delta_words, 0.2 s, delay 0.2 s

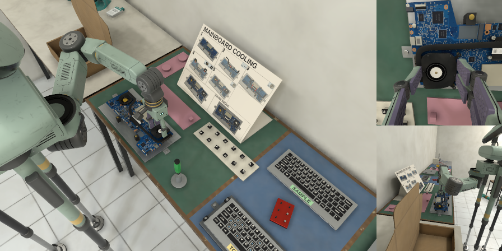R -117 911 652, 3 100 -6, -64 7 77, 56. Base. Camera 974, 0 81 59, 100 0 0

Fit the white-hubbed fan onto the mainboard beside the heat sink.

R down 4 close 10 B500500500
